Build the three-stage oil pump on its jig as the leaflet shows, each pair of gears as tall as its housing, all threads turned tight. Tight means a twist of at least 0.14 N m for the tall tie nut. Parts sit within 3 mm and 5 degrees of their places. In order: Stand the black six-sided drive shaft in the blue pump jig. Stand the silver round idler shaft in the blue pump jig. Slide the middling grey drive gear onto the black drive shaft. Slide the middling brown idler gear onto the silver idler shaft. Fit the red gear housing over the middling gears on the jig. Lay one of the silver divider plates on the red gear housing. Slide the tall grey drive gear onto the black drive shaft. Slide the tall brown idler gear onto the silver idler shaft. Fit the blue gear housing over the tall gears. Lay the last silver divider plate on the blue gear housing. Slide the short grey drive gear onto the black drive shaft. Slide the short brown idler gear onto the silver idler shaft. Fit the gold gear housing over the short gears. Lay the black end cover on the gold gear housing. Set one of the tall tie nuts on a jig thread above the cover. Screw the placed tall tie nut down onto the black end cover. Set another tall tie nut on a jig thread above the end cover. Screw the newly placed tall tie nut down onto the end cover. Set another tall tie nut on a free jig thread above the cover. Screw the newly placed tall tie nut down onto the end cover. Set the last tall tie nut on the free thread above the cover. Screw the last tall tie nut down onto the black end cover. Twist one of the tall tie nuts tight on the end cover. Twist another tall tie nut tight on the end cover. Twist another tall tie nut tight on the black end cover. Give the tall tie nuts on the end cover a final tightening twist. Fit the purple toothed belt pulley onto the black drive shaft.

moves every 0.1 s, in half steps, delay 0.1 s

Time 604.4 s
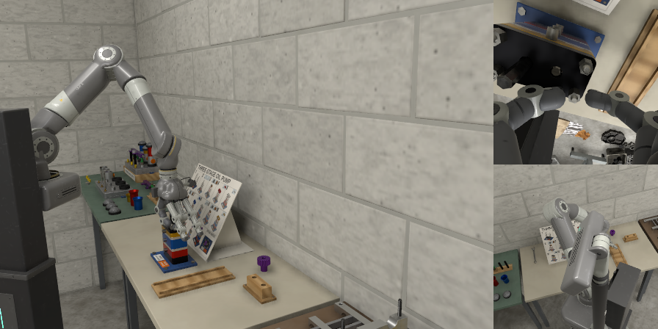C512 R436625602500600500568500427022t500476658i530616664m500521660r470617663e384486649

Ri500507495
hold
Ri500501499r500501499
Rr500501499
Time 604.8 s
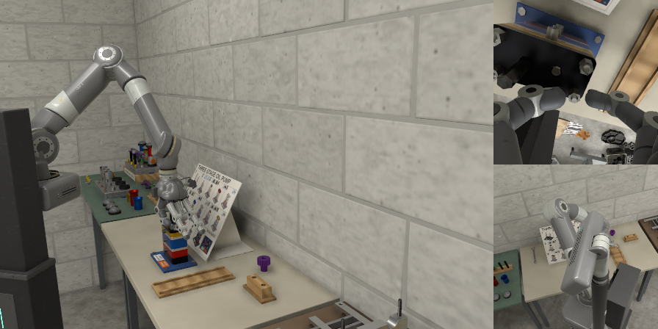C512 R436625602500600500568500427022t500476658i530624658m500521660r470624658e384486649

R500500500500494500500t500501500i500501498m500499500
R502498500500488500500i500503497
R502498502500484500500i500504496
R498500502500484500500i500503497
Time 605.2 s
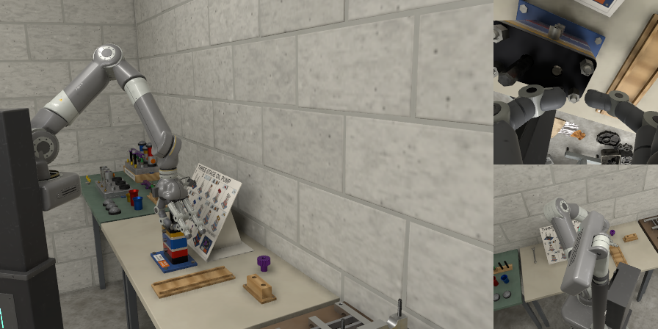C512 R436624602500600500572500431020t500477658i530621660m500520660r470625657e384486649

R498500502500488500500i500503497
hold
Ri500503497
Rt500502500i500504496m500498500
Rt500505500m500495500
hold
